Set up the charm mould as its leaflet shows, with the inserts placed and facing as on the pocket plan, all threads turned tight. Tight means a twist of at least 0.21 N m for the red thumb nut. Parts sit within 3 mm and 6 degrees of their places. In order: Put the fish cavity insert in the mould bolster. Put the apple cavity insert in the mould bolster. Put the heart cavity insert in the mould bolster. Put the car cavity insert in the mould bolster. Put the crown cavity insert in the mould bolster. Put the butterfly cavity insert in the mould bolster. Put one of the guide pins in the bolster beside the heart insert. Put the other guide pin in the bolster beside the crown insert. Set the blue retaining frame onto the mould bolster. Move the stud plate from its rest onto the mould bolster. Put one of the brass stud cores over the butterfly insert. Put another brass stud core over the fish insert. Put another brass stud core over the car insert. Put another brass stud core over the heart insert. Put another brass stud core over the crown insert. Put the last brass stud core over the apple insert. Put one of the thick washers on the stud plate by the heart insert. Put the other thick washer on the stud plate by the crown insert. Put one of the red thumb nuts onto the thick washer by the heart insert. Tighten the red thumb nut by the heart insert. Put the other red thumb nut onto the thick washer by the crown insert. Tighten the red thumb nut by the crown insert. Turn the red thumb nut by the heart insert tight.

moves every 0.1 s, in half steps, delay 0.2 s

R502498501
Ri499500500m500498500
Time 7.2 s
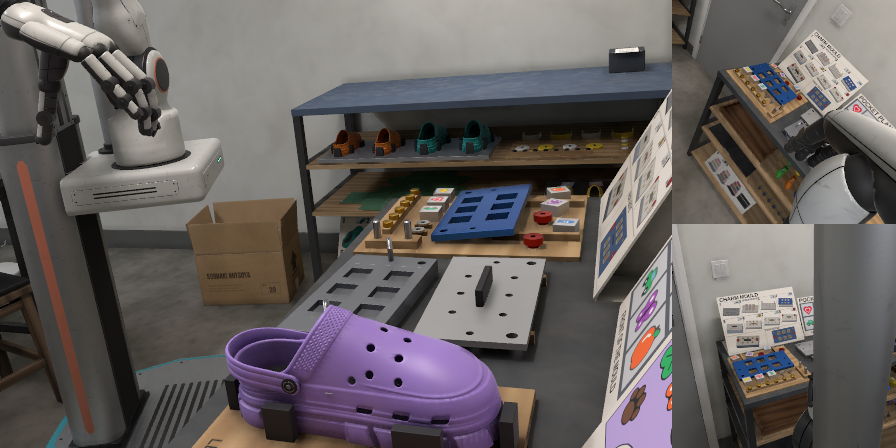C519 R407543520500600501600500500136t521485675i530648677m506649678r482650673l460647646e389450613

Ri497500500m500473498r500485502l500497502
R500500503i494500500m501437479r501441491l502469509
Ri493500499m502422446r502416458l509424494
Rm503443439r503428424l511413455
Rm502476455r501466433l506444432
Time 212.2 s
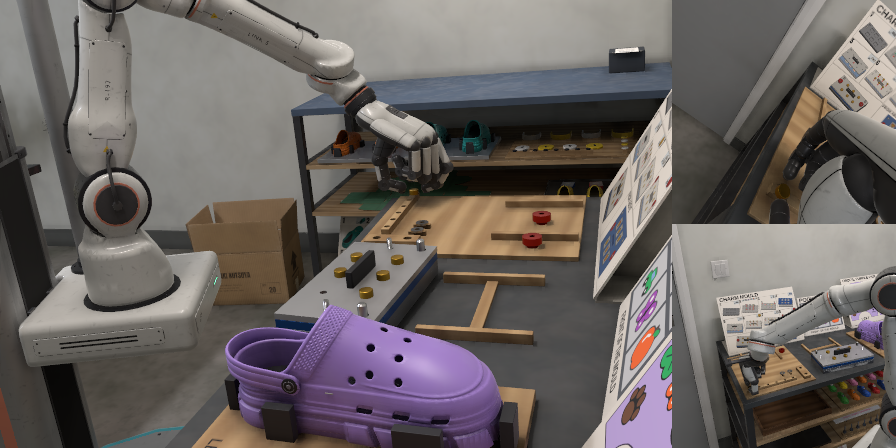C519 R528603586499600501594501466014t524541655i525592657m509561605r486557594l470555584e411489556

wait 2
Rt500506500i500494500
Rt500511500i501489500
Rt500504498i500496498m500500499r500500499l501500499
Rt500498500i500499500m500501500r500501500l501500500
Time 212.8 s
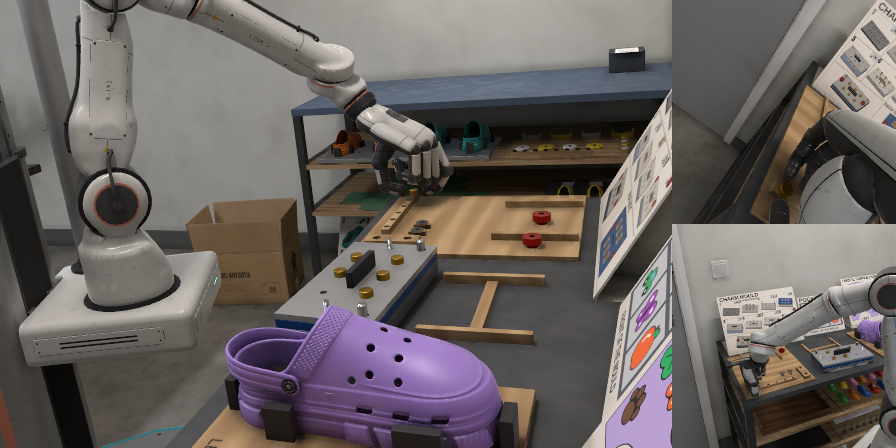C519 R528604586499600501594501466012t524542655i525591657m509561605r486557594l470555584e412490556

Rt501499498i501496498r500500499
Rt501508497i502488496m500500497r500501496l500501497
Rt502516493i503482492m500500495r500500496l501500496
Rt500501500i500499500m500500501r500500501l500500501
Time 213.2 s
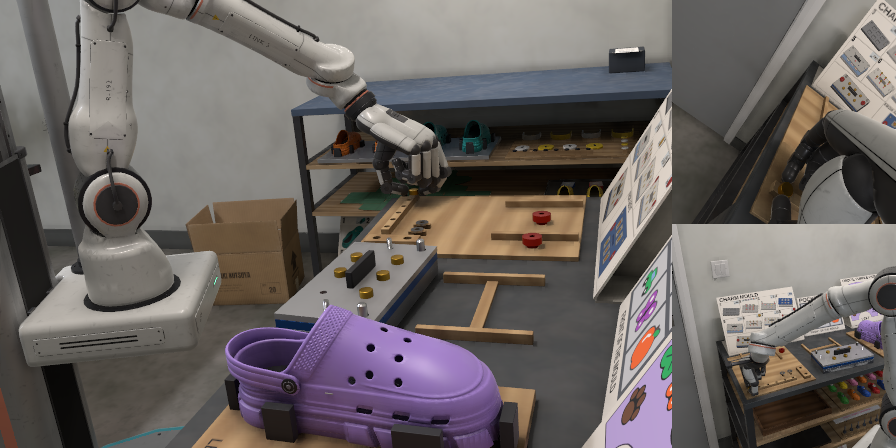C519 R528604586499600501594501466006t524546654i525585656m509562605r486557594l470555584e412490556

Rt501507498i501494497m499500500r499500500l500500501
Rt501514495i502488494m500500497r500501497l500501497
R498488499t502517493i503485492r500500496l501501496
R500470497t502518492i503484491m500500495r500500496l501501496
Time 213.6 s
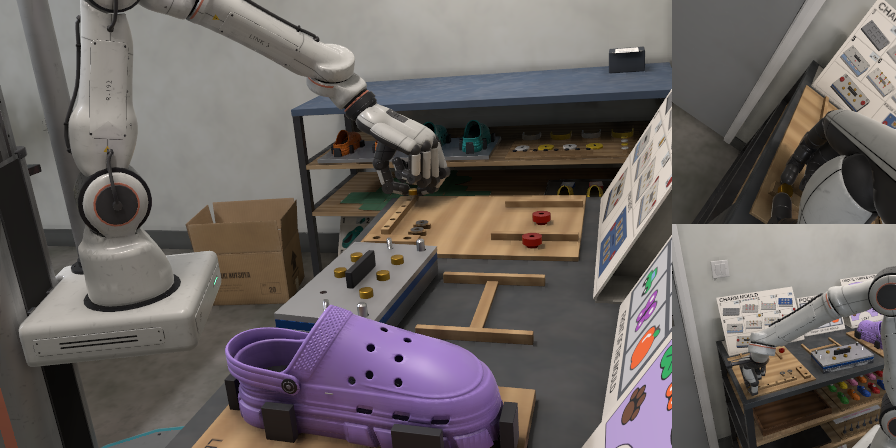C519 R528604586499600501594501466002t525548654i526582656m509562603r486557592l470556583e412490556

R499446494t502517493m500500496r500501496l501501497
R498422490i503483492m500500496r500501496l500501497
R489422468500502500500m500500496r500501496l500501497
R476448434500508500500i503483491m500500496r500501496l500501497
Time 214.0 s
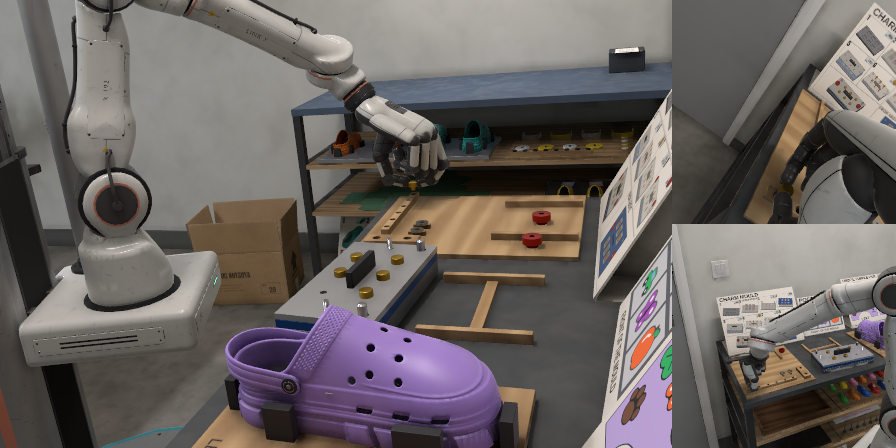C519 R528598586500600501594501466000t524551653i526582656m509562597r486558587l470557578e409489555

R469474408500512500500t502515493i503484491m500500496r499501496l500501497
R465490397499514502500t502514494i503485492m500501497l500501497
R464498394499514502500t502513494i503486492m500502498r499502498
R463500393499514502500m500502498
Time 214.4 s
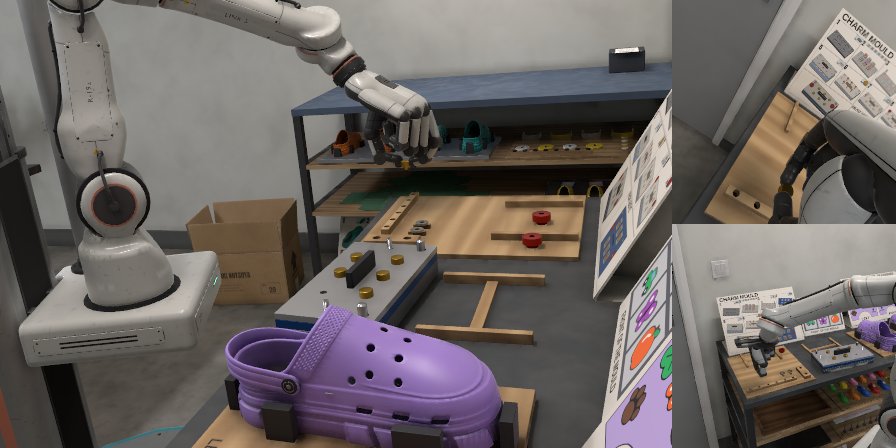C519 R524586573500600501592500461000t524551654i526582656m509562592r486559582l469559574e398488550

R464500392499514502500t502512495i502487493r500502499
R464500394497514500500
R463500393497514500500
R463500393497514500500
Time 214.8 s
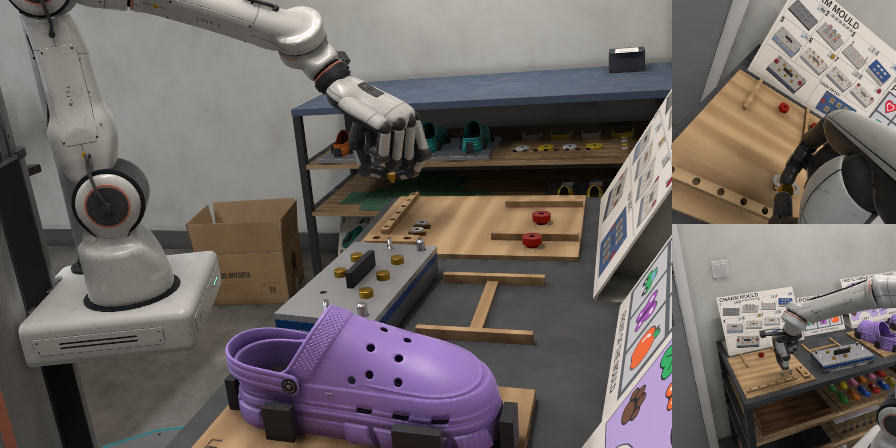C519 R516586551500600502588501452001t524550654i526582656m509564589r486560580l469559572e387488548

R464500394497514500500
R463500393497514500500
R463500393497514500500
R464500392496514502500
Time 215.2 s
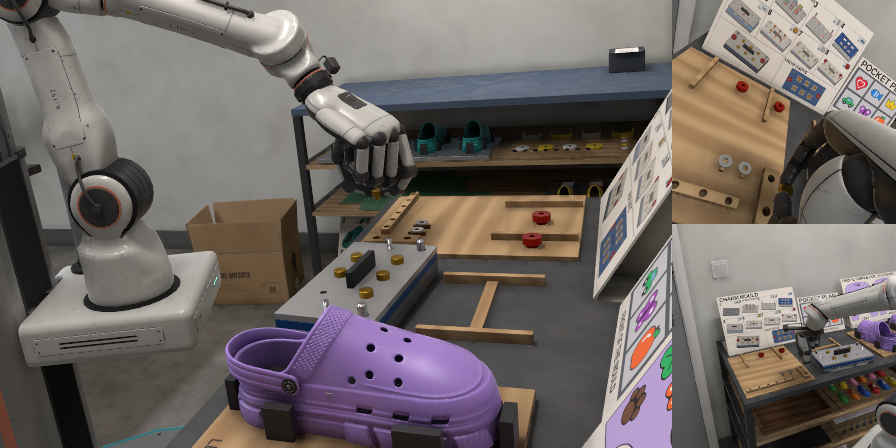C519 R507586526500600502582501443001t524550654i526582656m509564589r486561580l469559572e378490552

R464500394496514502500
R463500393497514500500
R463500390497514500500
R463500390497514503500
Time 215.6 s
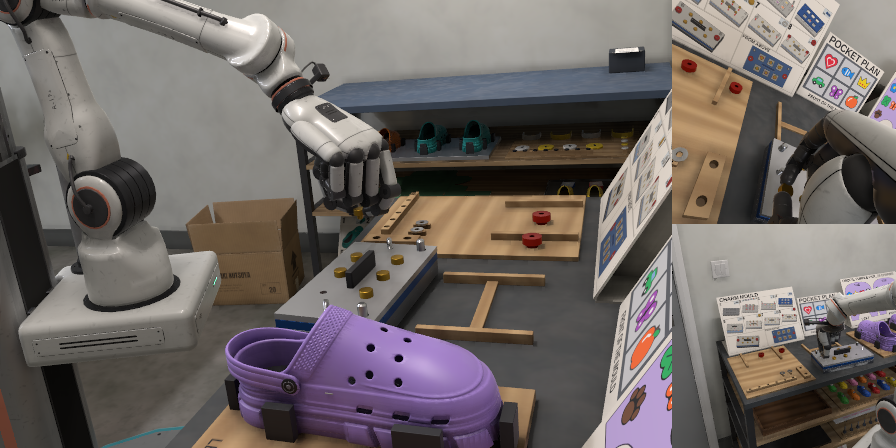C519 R499586503500600502576501435001t524550654i526582656m509564589r486561580l469559572e379490557

R463500393496514502500
R464500394497514500500
R467508404497514500500
R475524426496510502500
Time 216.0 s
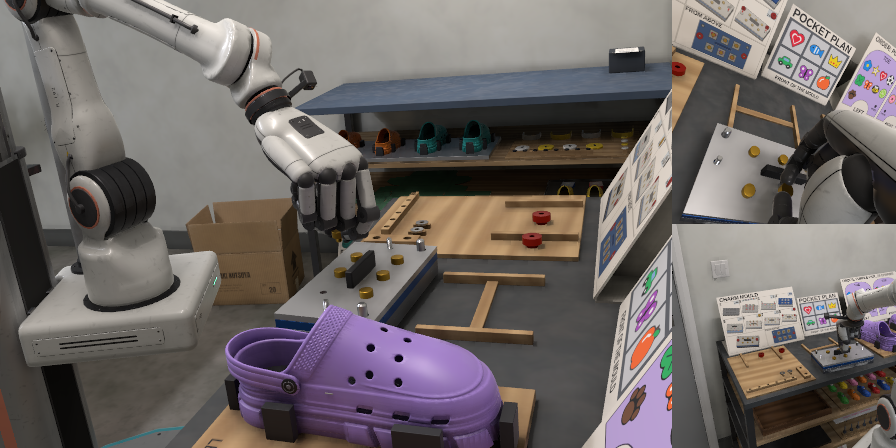C519 R491586481500600503569502428001t524550654i526582656m509564589r486561580l469559572e386489557

R484538453496506502500
R494540479
R498532496
R499516502
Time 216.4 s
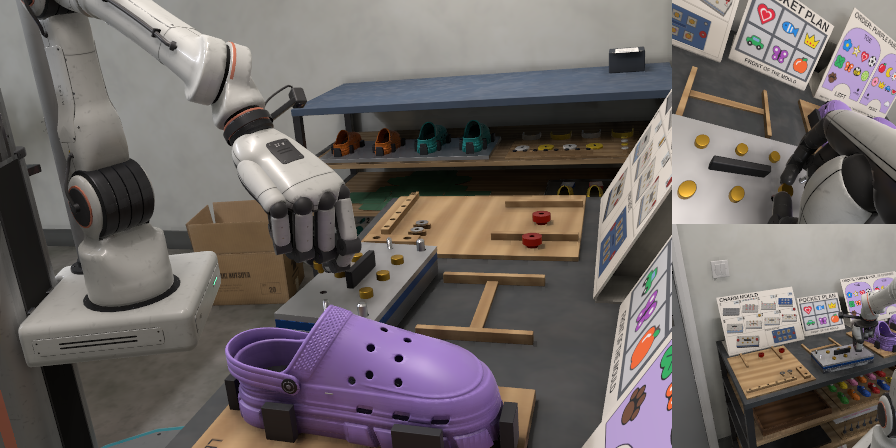C519 R486591468500600503565502424001t524550654i526582656m509564589r486561580l469559572e391488554

hold
hold
hold
hold
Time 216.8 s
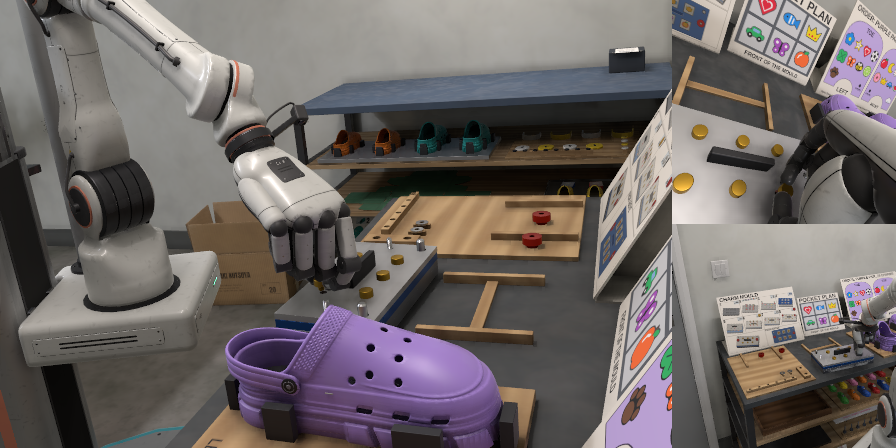C519 R486595467500600502565501424001t524550654i526582656m509564589r486561580l469559572e392488553

hold
R500500503
hold
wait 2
R500500500498500499500
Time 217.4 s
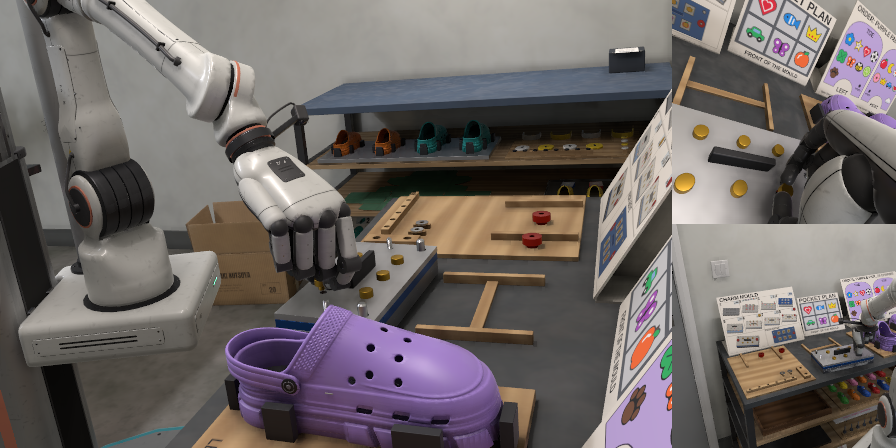C519 R486595467500600502565501424001t524550654i526582656m509564589r486561580l469559572e392488553

R502502501497500497500
R502504501496500499500
R500506500
R500506500
R500506500
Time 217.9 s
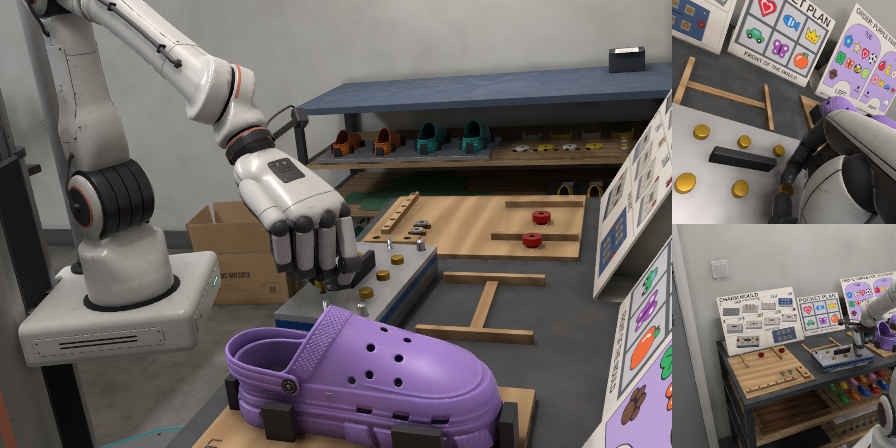C519 R486596467501600500565499424001t524550654i526582656m509564589r486561580l469559572e392488553

R500504500
hold
hold
Rt502509496i502491495
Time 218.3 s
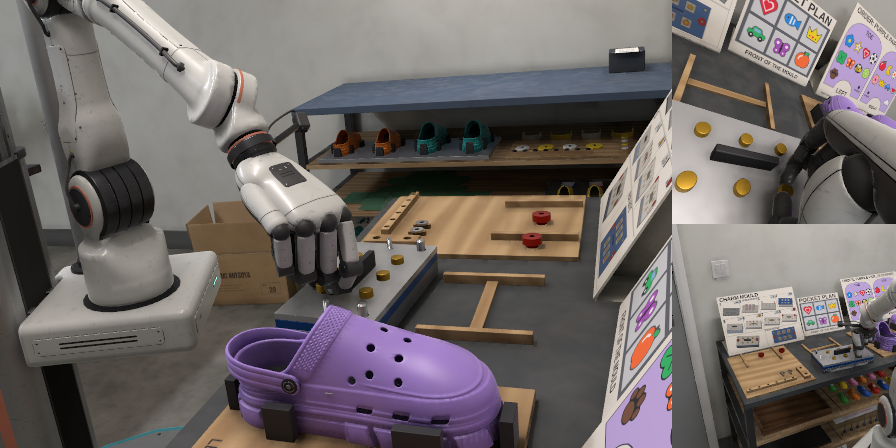C519 R487597467501600499565499424001t524550654i526582656m509564589r486561580l469559572e392488553

Rt501503499i501497499
Rt500499500i500501500
Rt500499500
Rt500498500i500502500
Rt500498500i500502500
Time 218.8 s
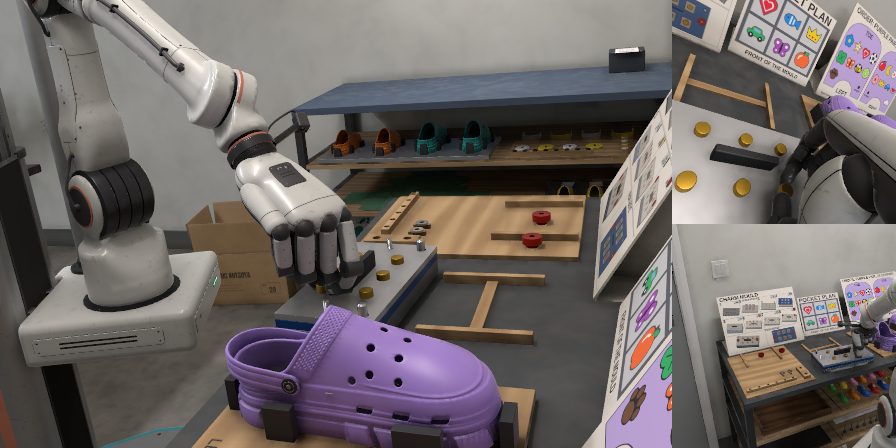C519 R486597467501600499565499424003t525549654i526582657m509564589r486561580l469559572e392488553

Rt500495500i499507500m500499503r500499502l500499502
Rt500493500i498509500m500499508r500498506
Rt500496500i498509500m500499508r500498505l501497507
Ri499506500m500500509r500498509l501498504
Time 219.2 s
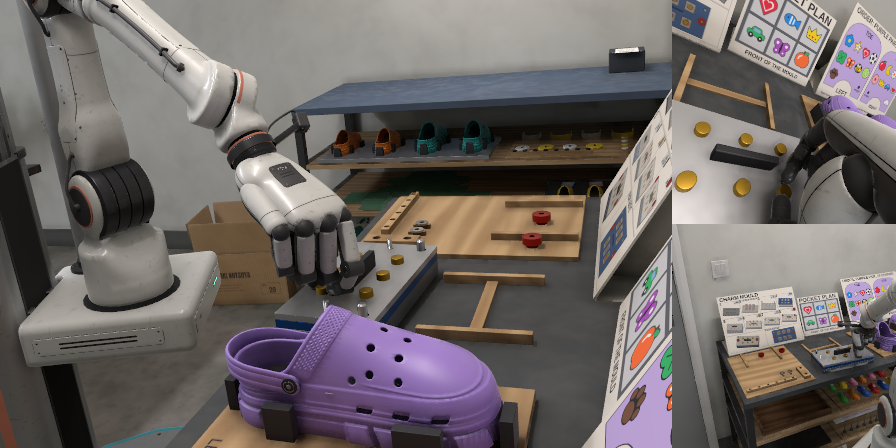C519 R486597467501600499565499424007t524546654i526585656m509564589r486561580l469559572e392488553

R500496500m500499508l501498508
R500482500m500499507r500499507
R500466503i500498500r500500503l501499505
R506450512500496500500i500497500m500500502r500500503
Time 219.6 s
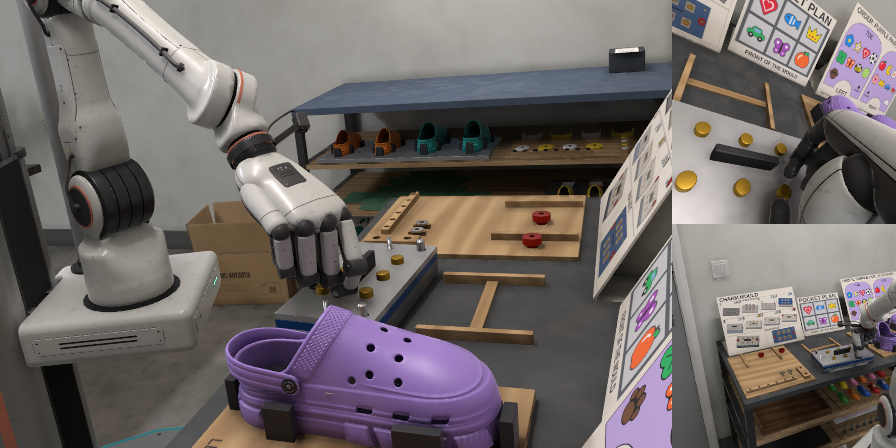C519 R487597467501600499565499424015t524542654i524595656m509563601r486557589l469556579e392488553

R514446527500490500500
R527462550500474500500i500498500l500500501
R538484571502460501500m500500501
R545498585502454501500
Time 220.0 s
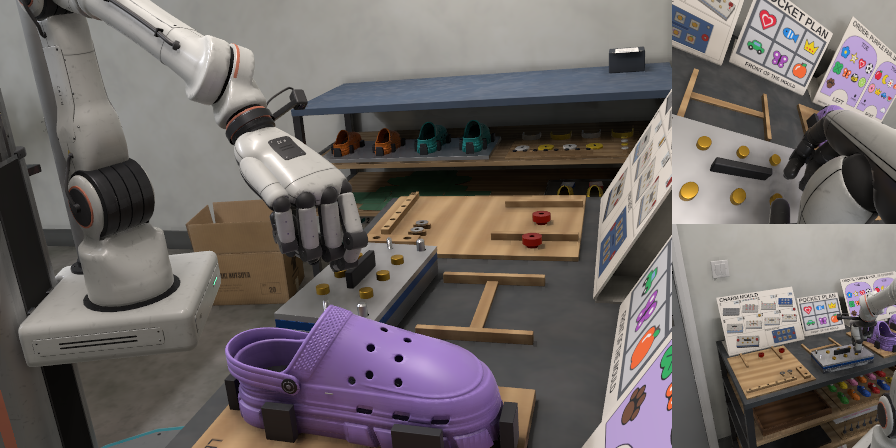C519 R488588470501600499567498426014t524542654i524593656m509562605r486557594l470555584e389489556

R547500592502452501500
R547502592503452500500
R548500593504452498500
R548500593506452499500
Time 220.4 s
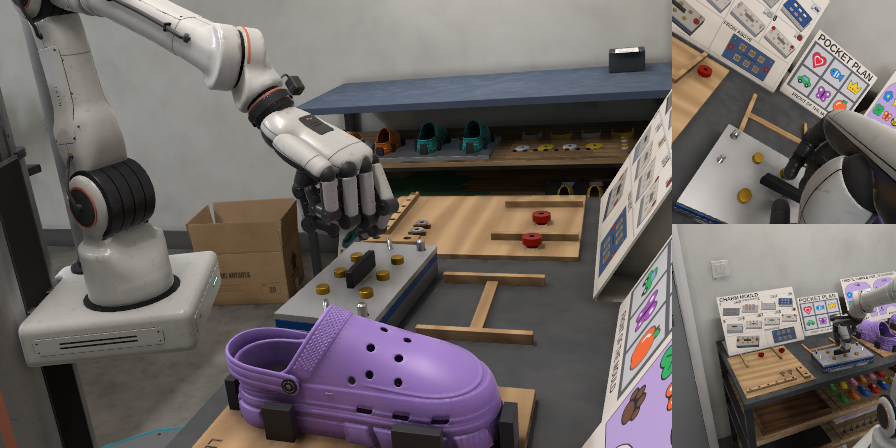C519 R499586489500600498589500455013t524542654i524592656m509562605r486557594l470555585e386489556

R548500593506452499500
R548500593504452498500
R549500596504452498500
R548500593504454498500
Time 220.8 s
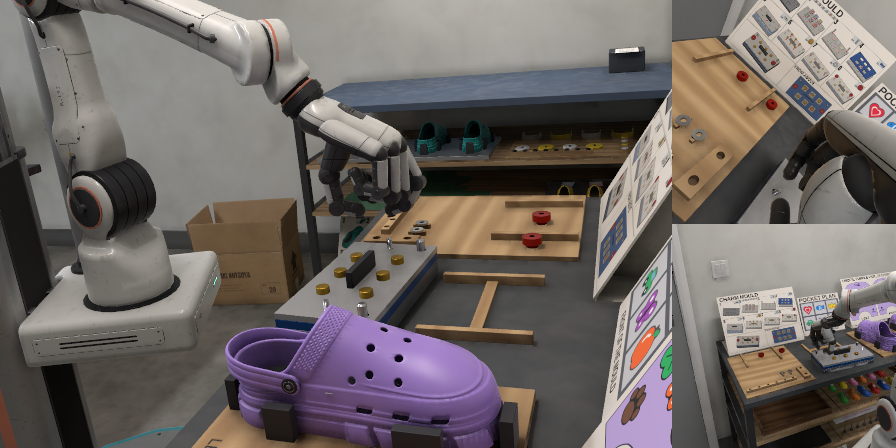C519 R508586506499600499599501485013t524542654i524592656m509562605r486557594l470555585e388488553

R548500593506452499500
R547500592504452501500
R547504589503454500500
R536514573504462498500
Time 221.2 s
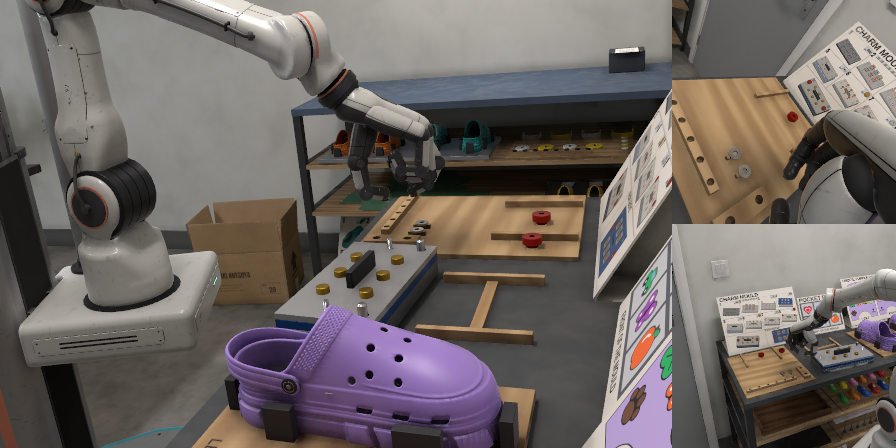C519 R519585527499600499598501521013t524542654i524592656m509562605r486557594l470555585e396488549

R526526554506472499500
R516542531506484499500
R507552513
R500550503
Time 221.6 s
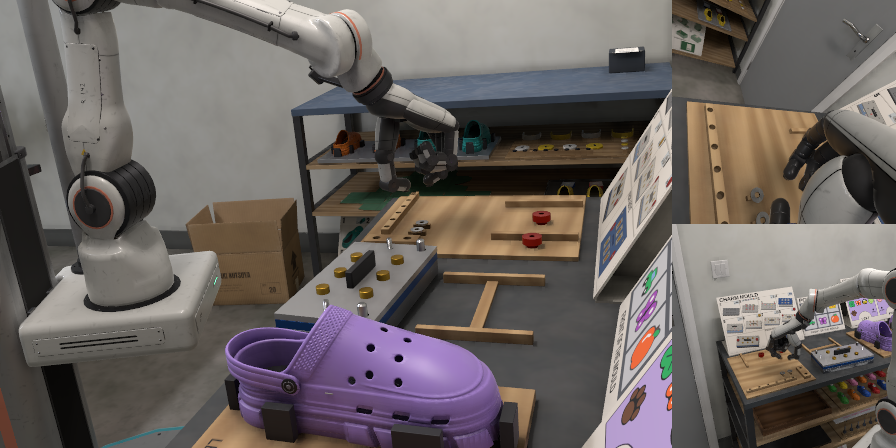C519 R527588542498600500588502548013t524542654i524592656m509562605r486557594l470555585e407489546

R498540499
R498522499
R498508499
hold
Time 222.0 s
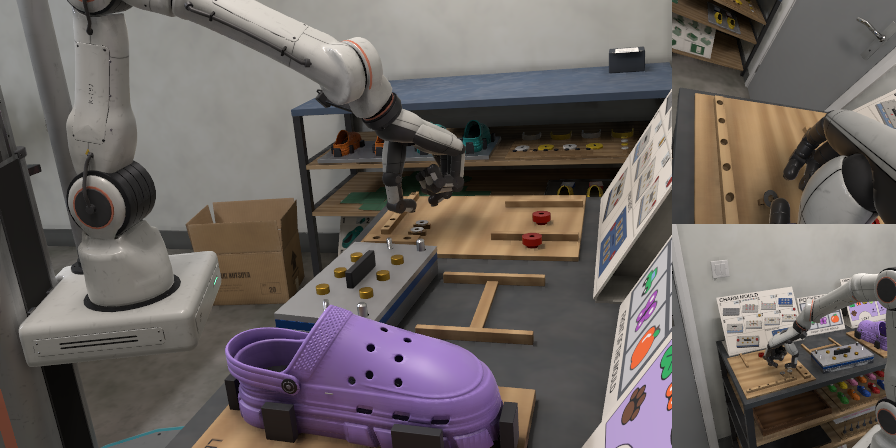C519 R528598544498600501586501550013t524542654i524592656m509562605r486557594l470555585e413490545

hold
R494508501
R493516499
R494522501
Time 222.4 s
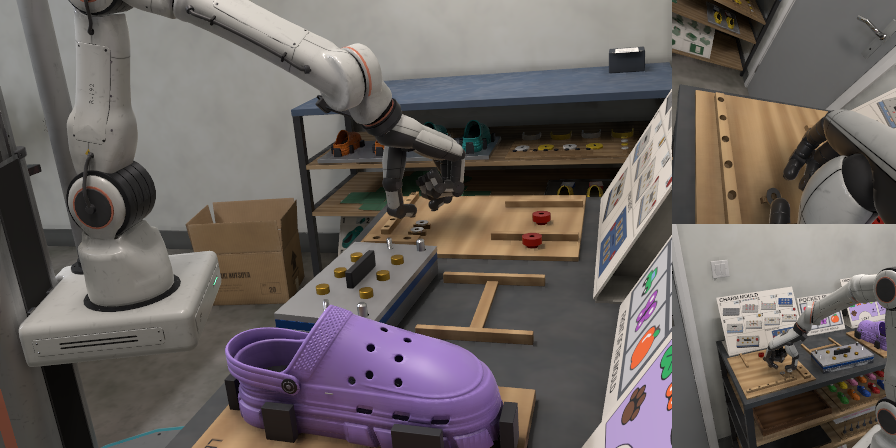C519 R528600544499600501586500550013t524542654i524592656m509562605r486557594l470555585e413490545

R497520500
R499512502498500499500
hold
R498498499
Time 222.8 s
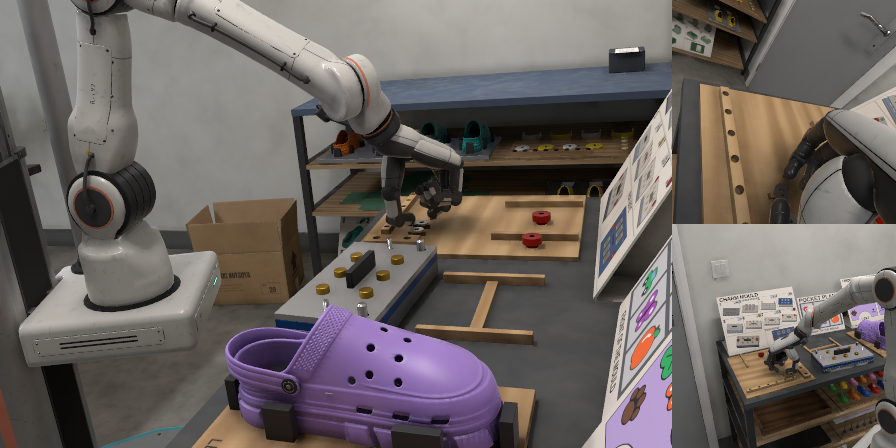C519 R527604544498600501586501550013t524542654i524592656m509562605r486557594l470555585e414490545

hold
Rt500502500i500497500
Rt500507500i501492500
Rt500499500i500499500
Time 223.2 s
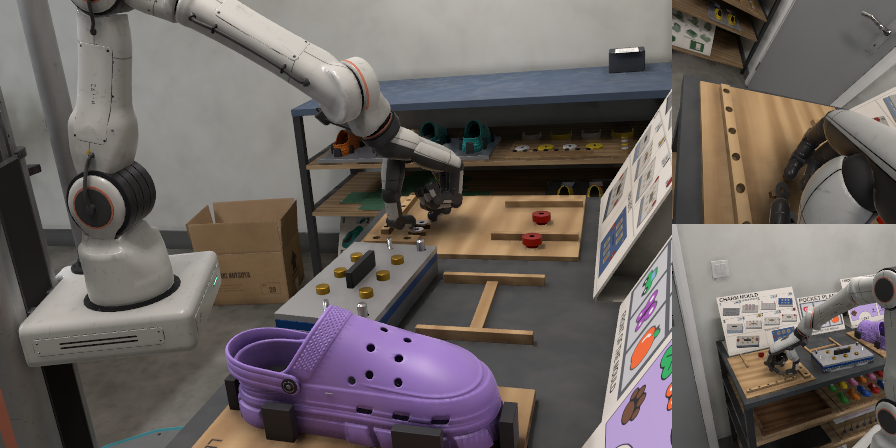C519 R527604544499600501586500550013t524542654i524592656m509562605r486557594l470555585e414490545

Rt500502500i500498499m500500498r500500498l501501499
Rt500499500i500498500m499500500r500499500l501500500
Rt500506500i500495500
Rt500504500m500500501r500500501l500500501
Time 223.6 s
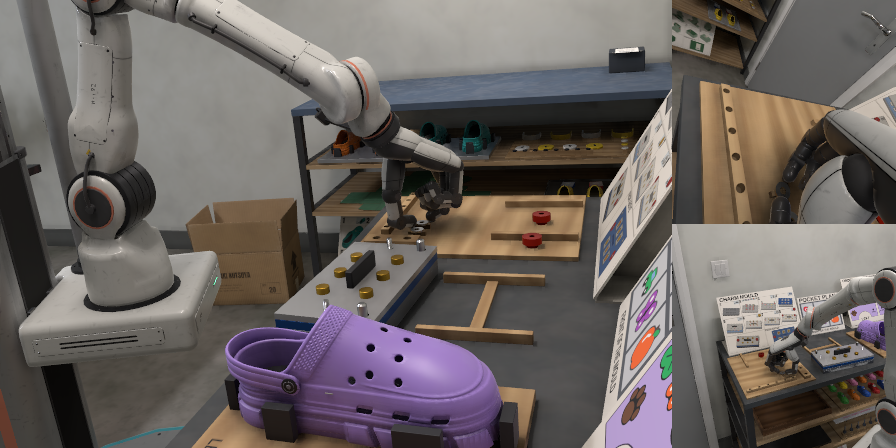C519 R527604544499600501586500550009t524545654i525588656m509562604r486557593l470556584e414490545

Rt500504500i501495500
Rt500498500i500499500
Rt500500499i500498498m500500499r500500499l500500499
R499498502t500502498i500497498m500500496r500500496l500500496
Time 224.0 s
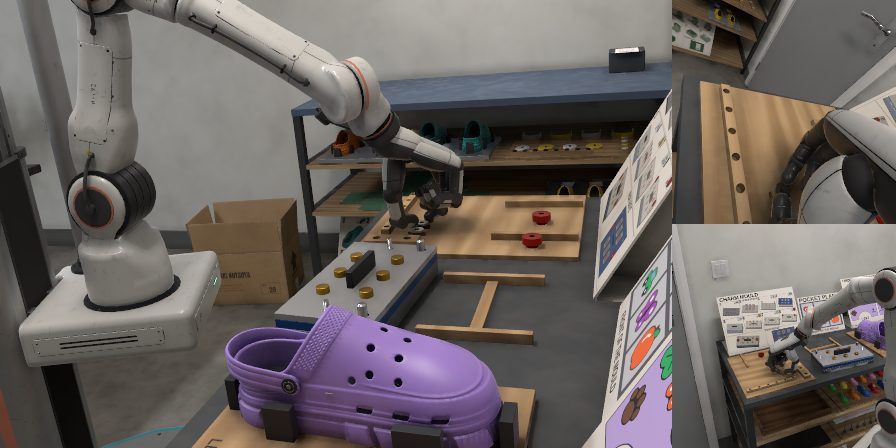C519 R527604544499600501586500550003t524548655i525584657m509561605r486557594l470556585e414490545

R499482502t501504499i501496498m500500495l501500496
R498462499t501505499i501496499m500500495r500500496l501501496
R496440492m500500495r500500496l501501496
R492428478500502500500t500502499i500497499m500500496r500500496
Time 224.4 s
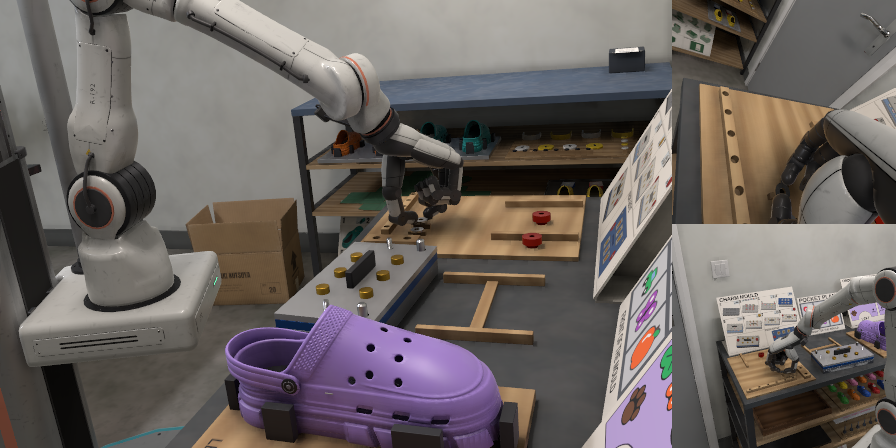C519 R527602545499600501586500550004t525548654i526584656m509562601r486557590l470556581e413490545

R482444449500510500500m500500496r500501496l500501497
R470472422500520500500t499503498i500496498m500501497r500501497l500501497
R463492406500524503500m500501497r499501497l500501497
R464498402500522503500t500504498i501496498m500501497r499501497l500501497
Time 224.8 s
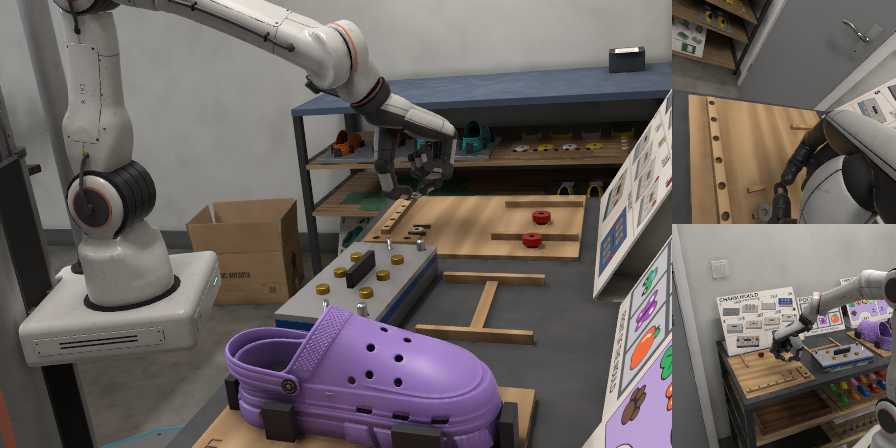C519 R525590537500600501589500545003t525548654i525583656m509562595r486557586l470557577e406489546

R463502399499522502500t501505498i501495498m500501496r499501497
R464500402499522502500r500501497l500501498
R464500407499522502500m500501497r500502498
R469504421499518502500t500506498i501494497r500502498
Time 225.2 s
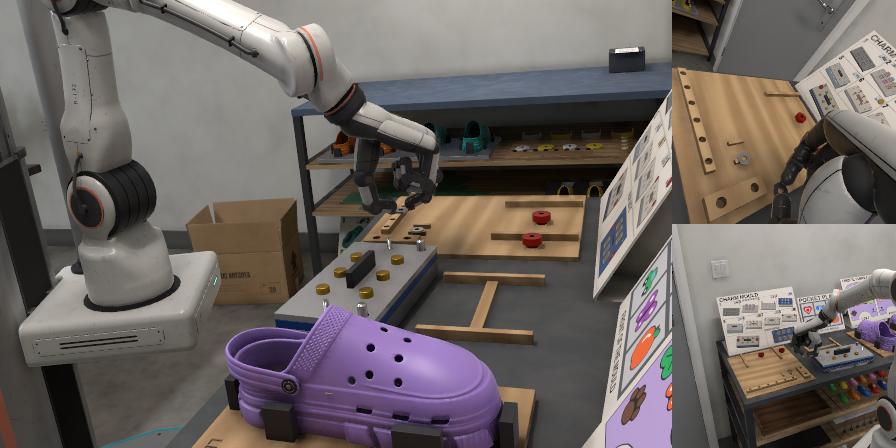C519 R517589516500600502596499530004t524548654i526583656m509563591r486558582l469558574e402488546

R479512447496512502500
R488518470496506502500
R494514488
Rt501505498i501496498r500501499
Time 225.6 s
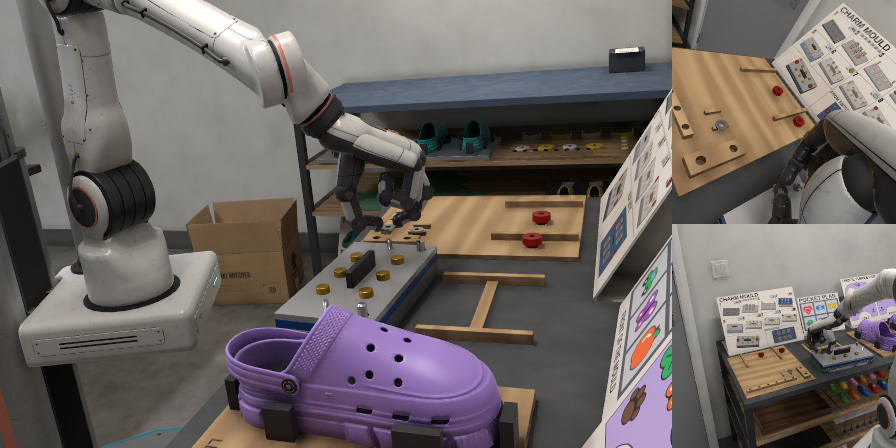C519 R511591502500600502598499518004t524548654i525583657m509564589r486560580l469559573e401488546

Rt500503499i500497499m500500502r500501500
Rm500499503r500500502l501499502
Rm500499504r500499503l501499503
R501500498m500499503r500499503
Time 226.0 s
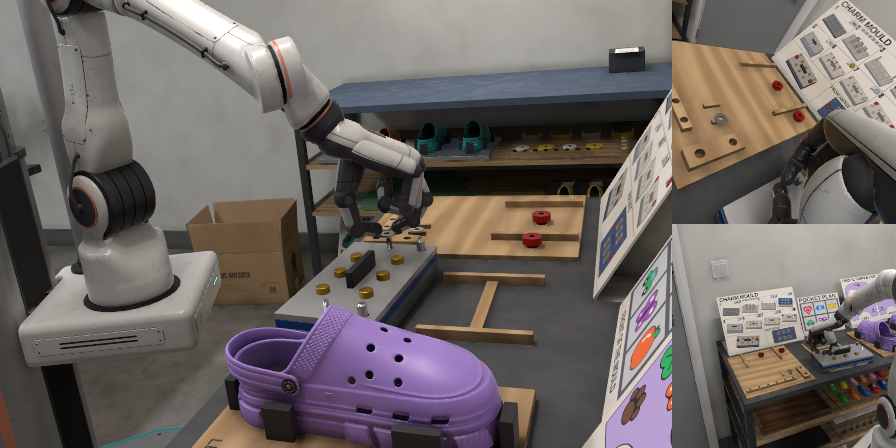C519 R511592501500600501598500518004t524548654i525583657m509564590r486561580l469559573e402488545

R503502497501500496500
R501506498
R498510499i501497498m500500501
R498512499r500500501
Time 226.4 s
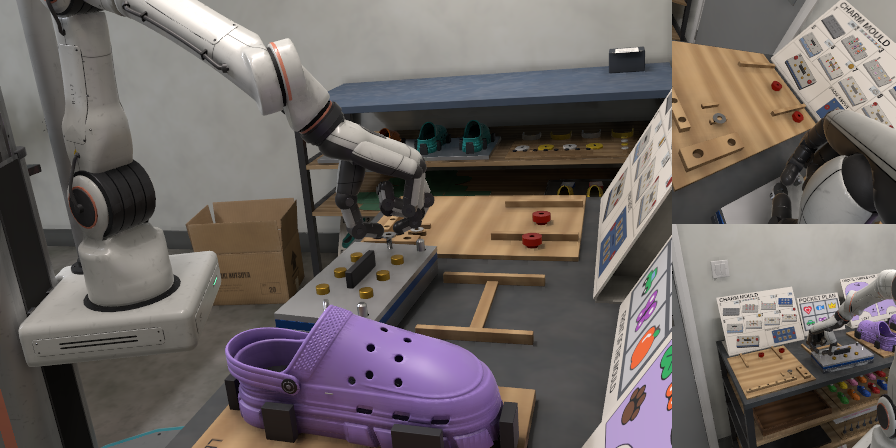C519 R511593500501600501598498518003t524548655i525583657m509563593r486560583l469558576e402488545

R500514500m500500501l501500501
R500514500i500497499m500500501
R499512502
R497506500
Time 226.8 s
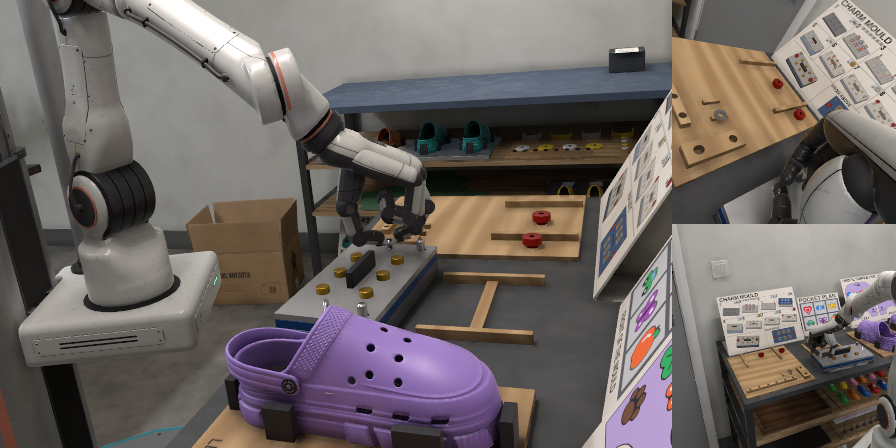C519 R512595500501600501598498518003t524548655i526583656m509563594r486560584l470558576e403488544

hold
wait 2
Rt500501499i500499499
Rt500499500i500499500
Ri500501500
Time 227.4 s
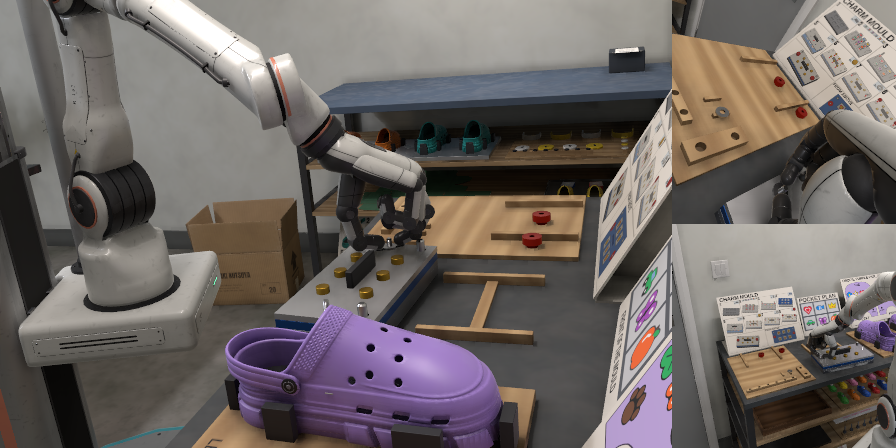C519 R511596500502600501598498518003t524548655i525583657m509562595r486560585l470558577e404488544

Rt500498500i500502500
Rt500497500i499505500m500500501r500500501l500500501
Rt500494500i499508500m500500503r500498504l500499502
Rr500498506l500499502
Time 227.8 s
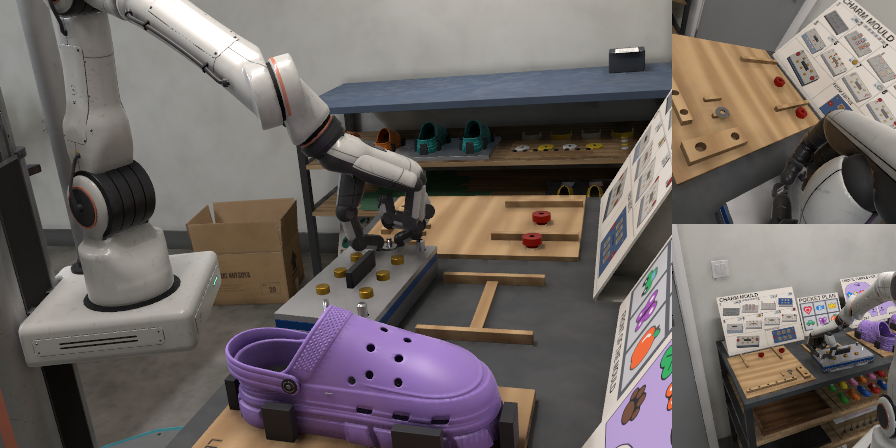C519 R511596500502600501598498518005t524547654i525584657m509563595r486560585l470558577e404488544

Rm500500508r500498506l500499502
Rm499499508r500499504l500500502
Rr500500503l500500502
R499490502l500500502
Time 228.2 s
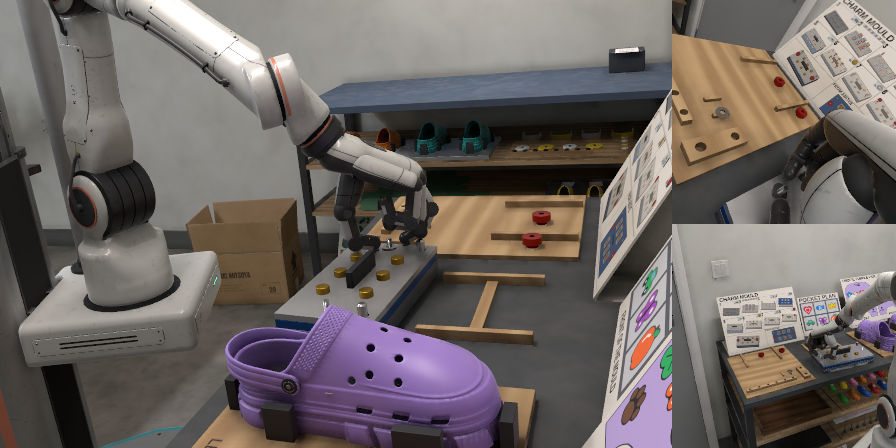C519 R511596500502600501598498518014t524542654i524591657m509562599r486557590l469557579e404488544

R500472503l500500502
R504468511500510500500l500500502
R507480526500530500500r500500501l500500502
R511494534499540502500
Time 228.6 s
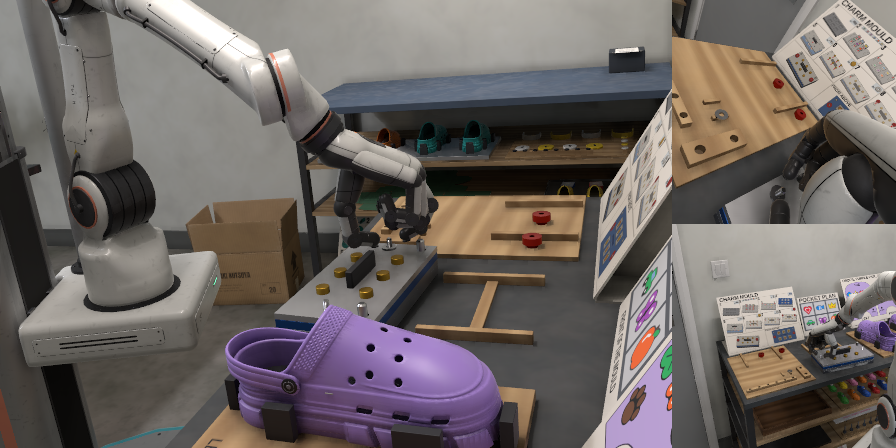C519 R511594501502600501598498518014t524541654i525592657m508561605r486557593l469557581e403488545

R509498533500536500500l501499501
R509498530500532500500l501499501
R509496528498530499500l501499501
R510498529498530499500
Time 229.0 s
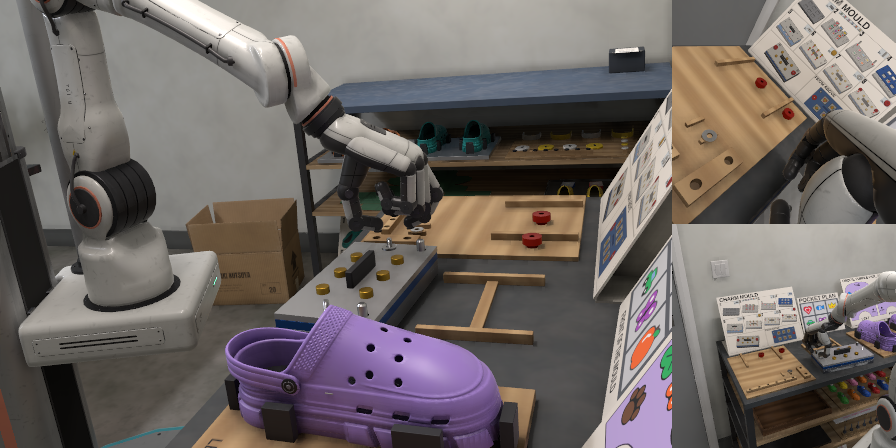C519 R514592507501600501600499490014t524541654i525592657m508561605r486557594l469556584e395488550

R509498528500528500500
R509498528500528500500
R509498528500528500500
R510500529500528500500
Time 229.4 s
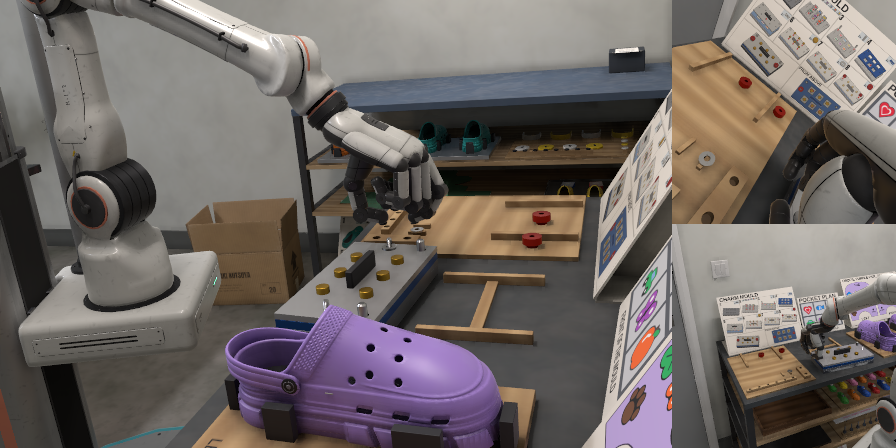C519 R515592512500600501596500471014t524541654i525592657m508561605r486557594l470555584e393488551

R510500529502530501500
R510498529502532501500
R509498530500534500500
R513500538500542500500
